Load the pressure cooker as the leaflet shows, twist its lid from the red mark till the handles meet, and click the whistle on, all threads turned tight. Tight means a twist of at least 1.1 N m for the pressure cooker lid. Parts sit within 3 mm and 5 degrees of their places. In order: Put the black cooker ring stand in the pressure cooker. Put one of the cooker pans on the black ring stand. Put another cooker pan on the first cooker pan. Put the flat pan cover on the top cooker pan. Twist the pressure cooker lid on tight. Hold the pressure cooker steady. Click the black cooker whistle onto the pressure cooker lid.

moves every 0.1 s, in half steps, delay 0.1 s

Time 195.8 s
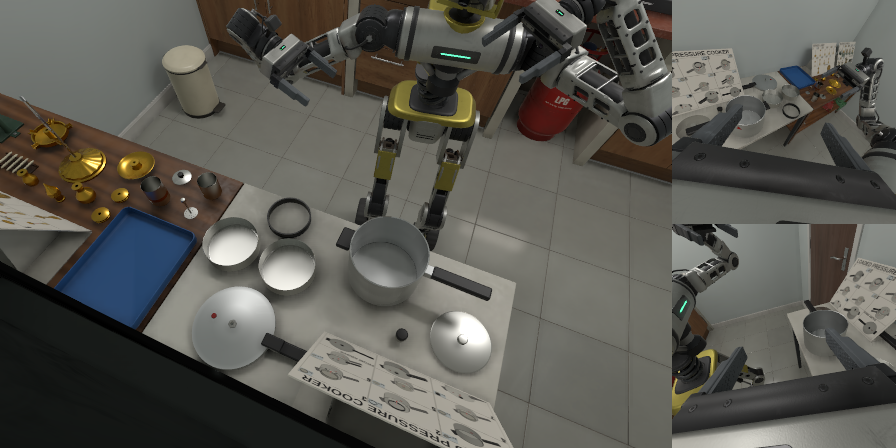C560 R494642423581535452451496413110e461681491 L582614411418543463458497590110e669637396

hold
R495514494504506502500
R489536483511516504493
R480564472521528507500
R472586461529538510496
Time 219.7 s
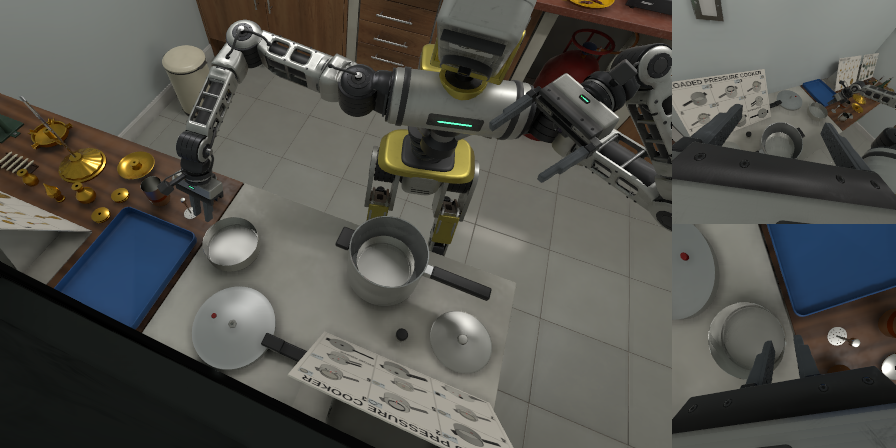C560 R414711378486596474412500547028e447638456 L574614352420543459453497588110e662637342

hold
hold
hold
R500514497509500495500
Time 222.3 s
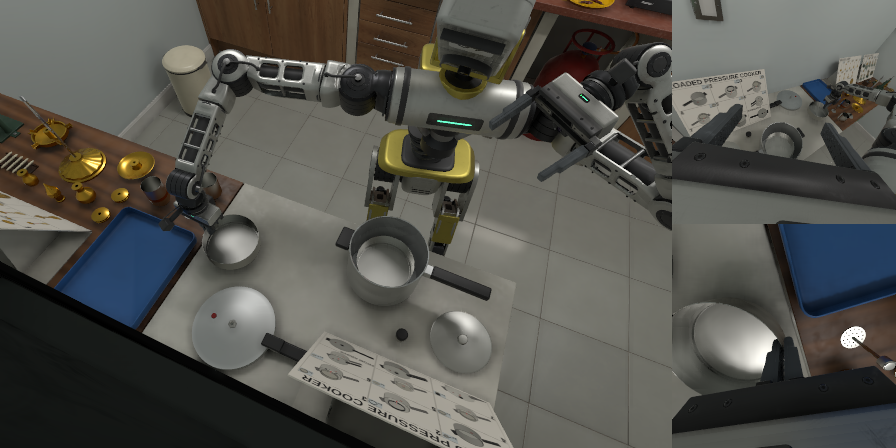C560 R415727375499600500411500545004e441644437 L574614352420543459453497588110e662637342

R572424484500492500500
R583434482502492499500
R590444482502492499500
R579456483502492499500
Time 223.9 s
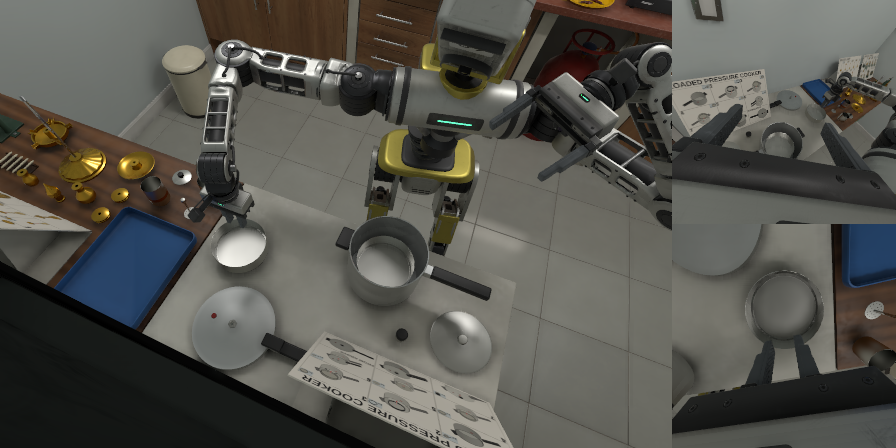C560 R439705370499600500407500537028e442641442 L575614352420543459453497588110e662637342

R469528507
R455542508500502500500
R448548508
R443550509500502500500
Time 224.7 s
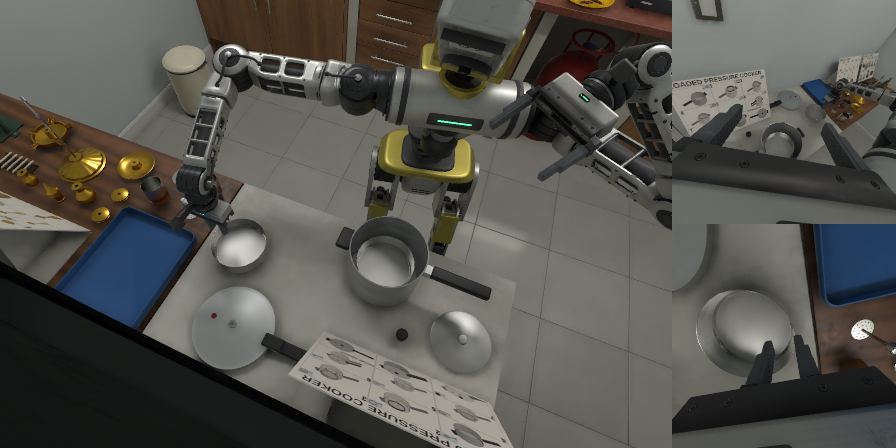C560 R422721373500600500408500538028e441642438 L575614352420543459453497588110e662637342

R493536501
R498534501500502500500
R498530501
R500516500
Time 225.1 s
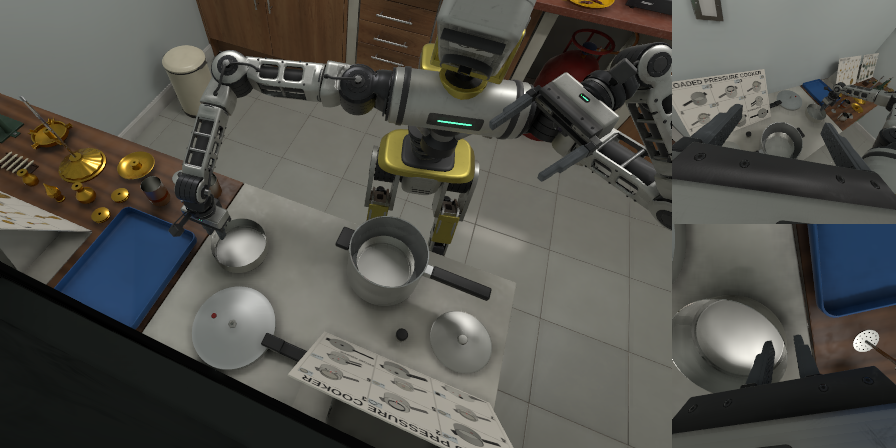C560 R419729374500600500408500539028e441644435 L575614352420543459453497588110e662637342

R500504500
R500500500
R500500500500500500472
hold
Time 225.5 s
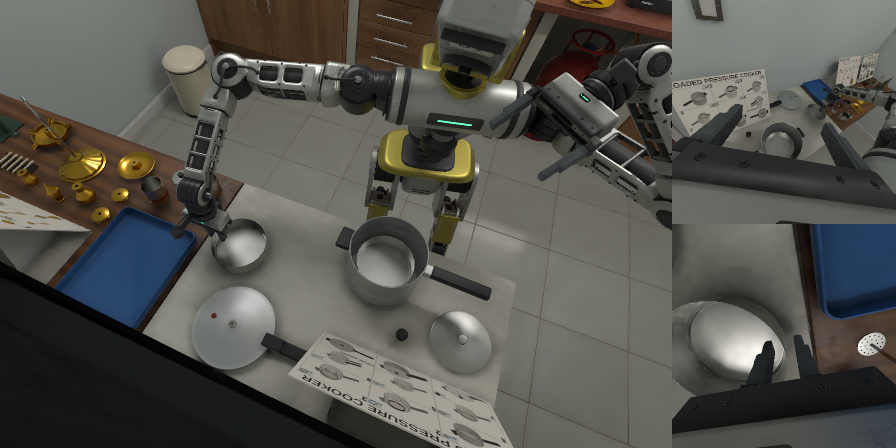C560 R419732374500600500408500539028e440645435 L575614352420543459453497588110e662637342

hold
hold
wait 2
R500476500500498500500
R503450500500496500500
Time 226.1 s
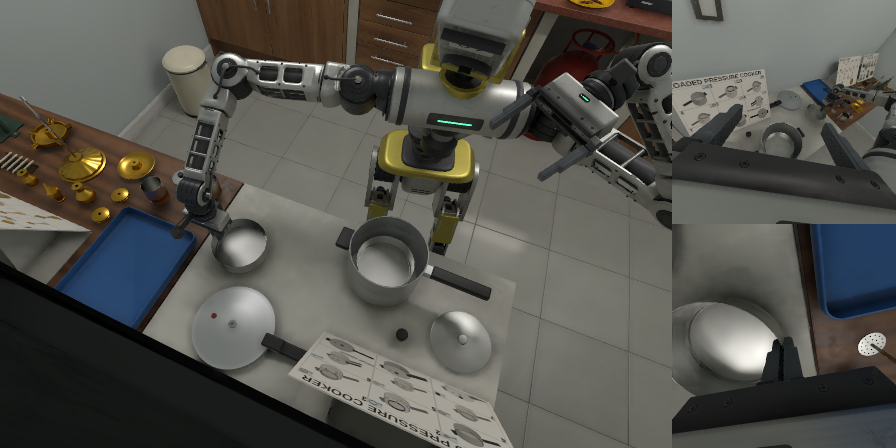C560 R419732374500600500408500539004e440645435 L575614352420543459453497588110e662637342

R510422497500496500500
R522404495500494500500
R537400491499494498500
R551406490499494498500
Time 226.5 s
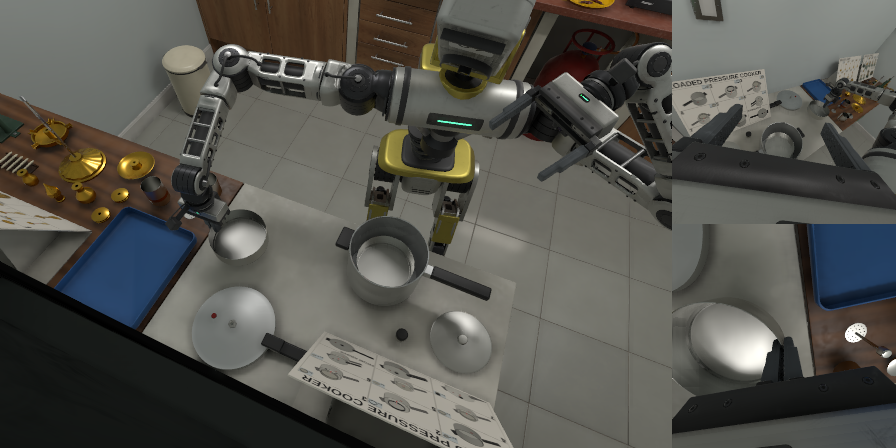C560 R421717373499600500407499536004e441641439 L575614352420543459453497588110e662637342

R567418485502492499500
R579430483502492499500
R589444480500494497500
R596454479500494497500
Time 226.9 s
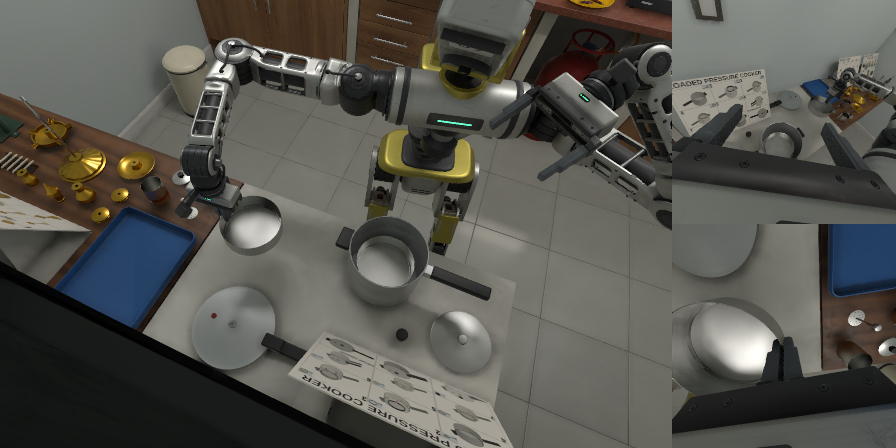C560 R432701371499600500405499531004e442640442 L575614352420543459453497588110e662637342

R601464479499492498500
R601470479500494500500
R603476479502494499500
R605480478500494497500
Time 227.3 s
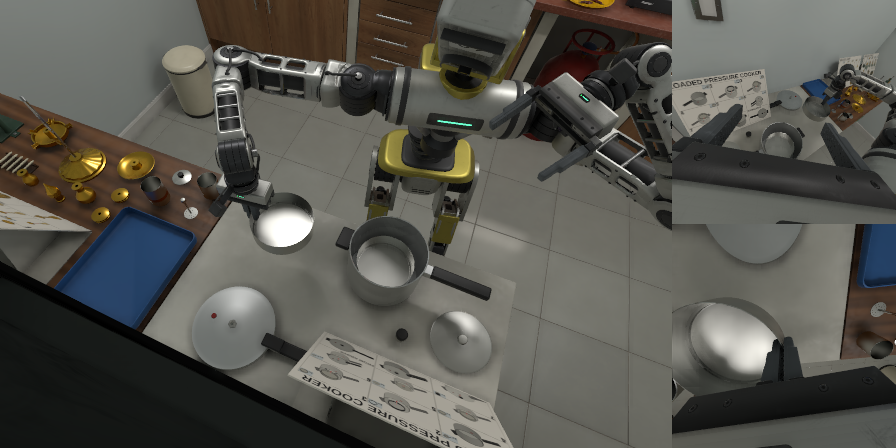C560 R455691366499600500404499526004e441642436 L575614352420543459453497588110e662637342

R605486478500494497500
R605488478499494498500e499510419 Le501500502
R605490478499494498500
R605490478499494498500
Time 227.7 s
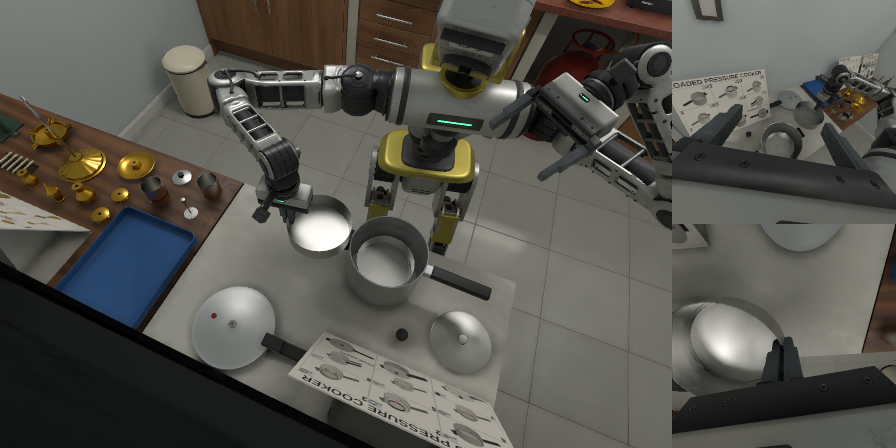C560 R478687361499600500402499522004e440645421 L575614352420543459453497588110e662637342

R606494479500494497500
R607494476500494497500
R605500478502494499500
R601506479502494499500
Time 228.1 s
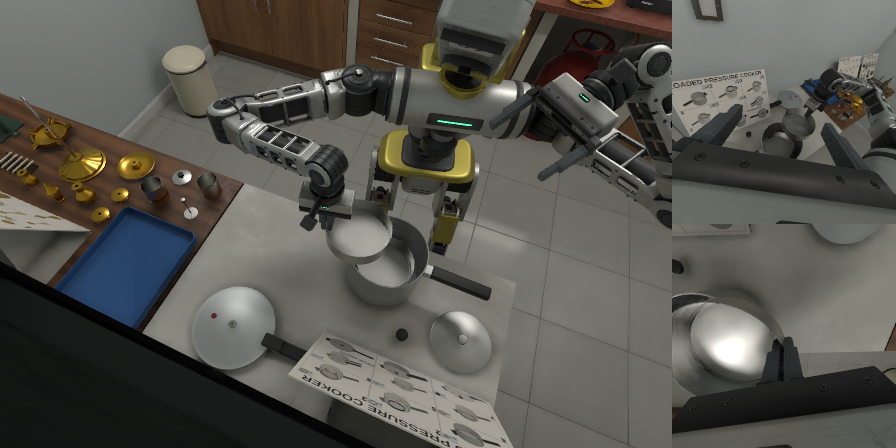C560 R500686356499600500402499518004e444647398 L575614352420543459453497588110e662637342

R577516484499494498500
R548524490
R520518497
R507506499500498497500
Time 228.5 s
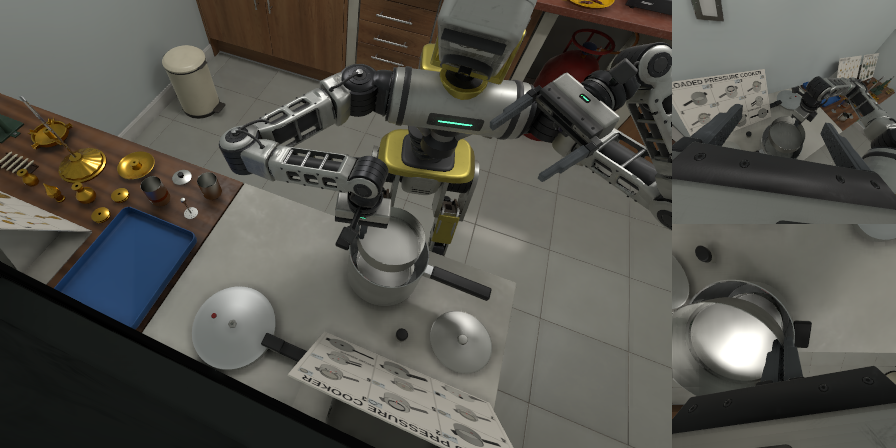C560 R517689353499600500401499514004e453650382 L575614352420543459453497588110e662637342

hold
hold
hold
R500520500e497502505
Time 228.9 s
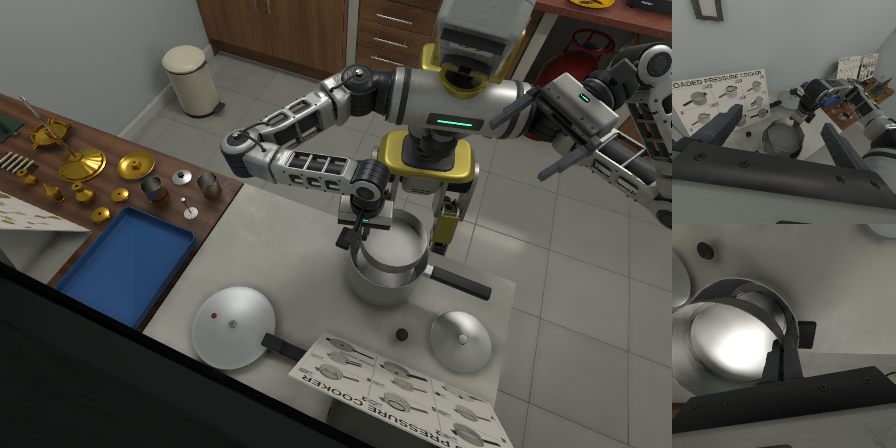C560 R518690353500600500401500513004e453651381 L575614352420543459453497588110e662637342

R501544502
R501564502
R501574502
R500572500
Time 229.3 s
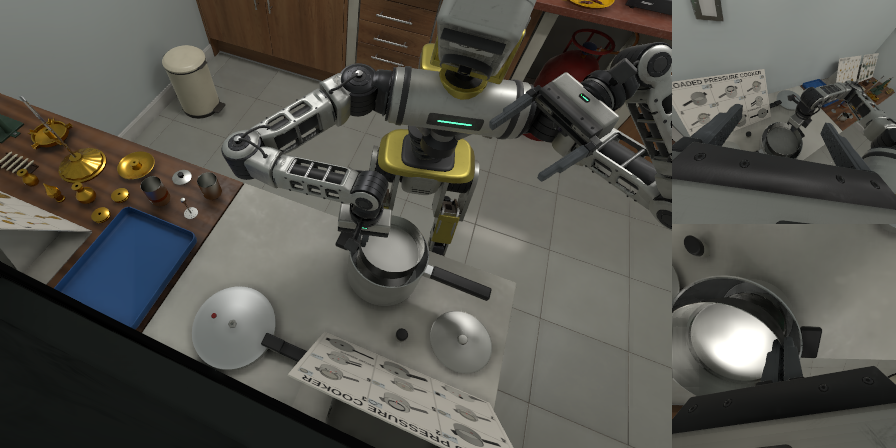C560 R518700353500600500401500513004e453654382 L575614352420543459453497588110e662637342

R498560501
R497542500
R496528501
R497520500
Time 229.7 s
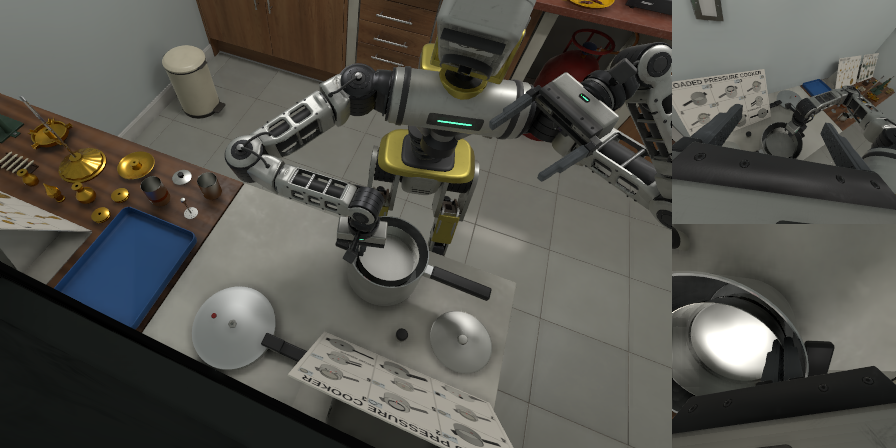C560 R517712353500600500401500513004e453660384 L575614352420543459453497588110e662637342

R500516500
R501508502
R501502502
hold
hold
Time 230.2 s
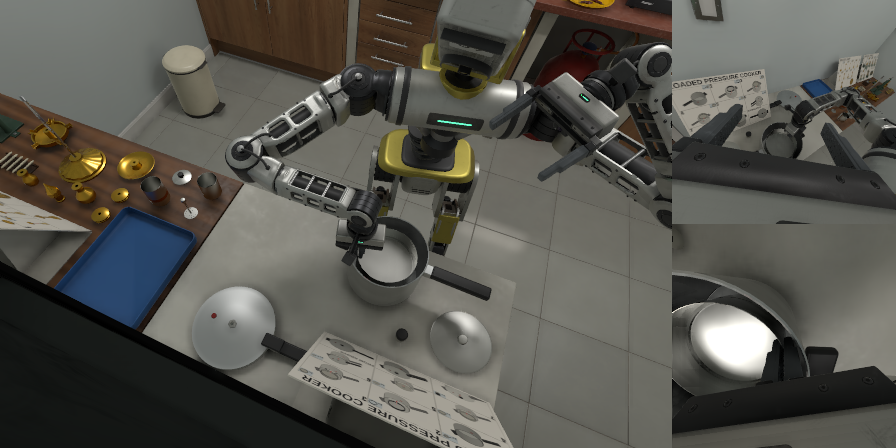C560 R517715353500600500401500513004e453661385 L575614352420543459453497588110e662637342

R500502500500500500510
hold
hold
hold
R500492500
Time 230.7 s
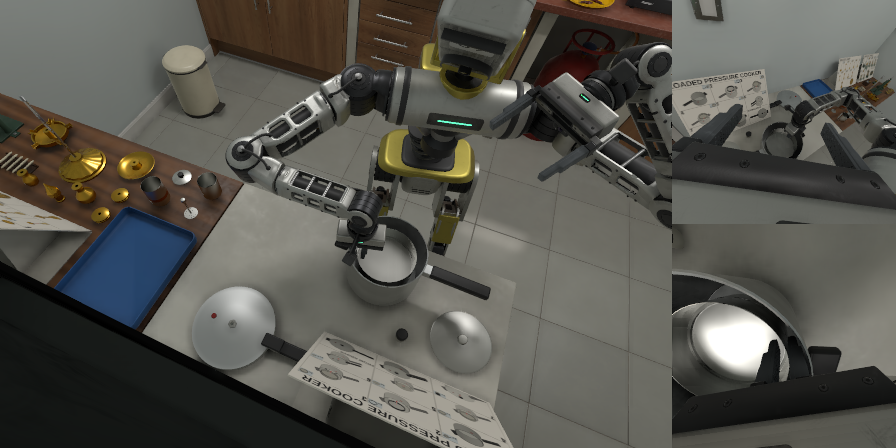C560 R518715353500600500401500513013e453661385 L575614352420543459453497588110e663637342

R500476500
R504452499
R509432498
R513428497
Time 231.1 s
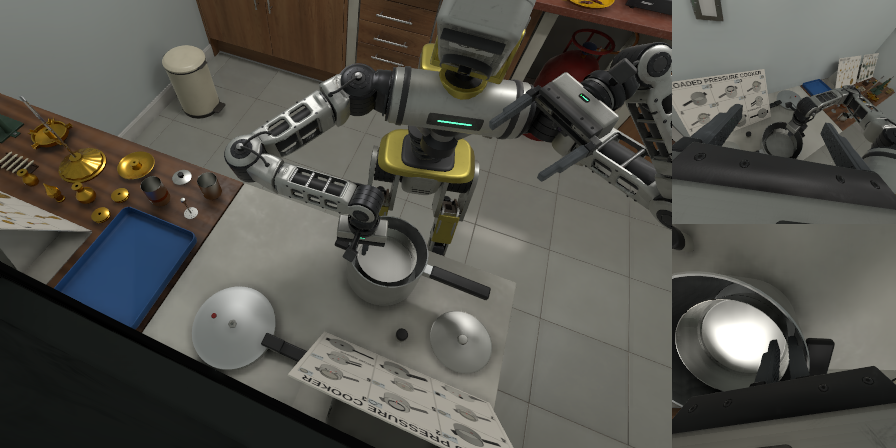C560 R518708353500600500401500514014e453659384 L575614352420543459453497588110e662637342

R514438499
R510458500
R504482499
hold
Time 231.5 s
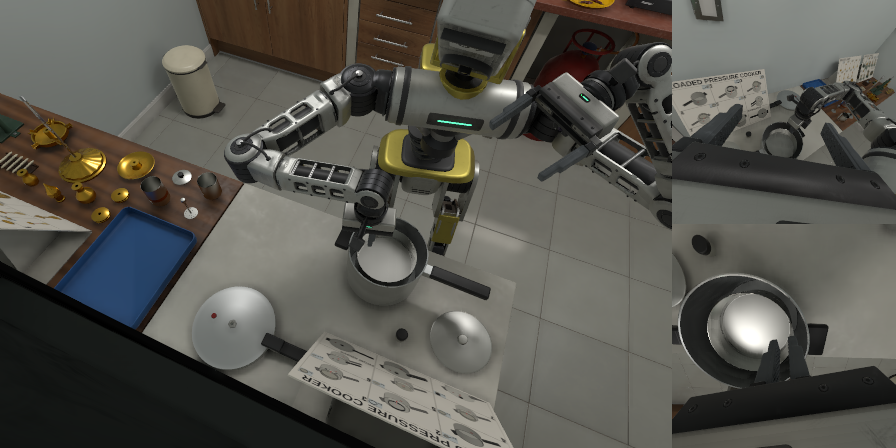C560 R520697352500600500401500513014e455654380 L575614352420543459453497588110e662637342

hold
hold
hold
R490492490497490500504 L501520489503496498497
R475486479493478498510 L503542478508492494490
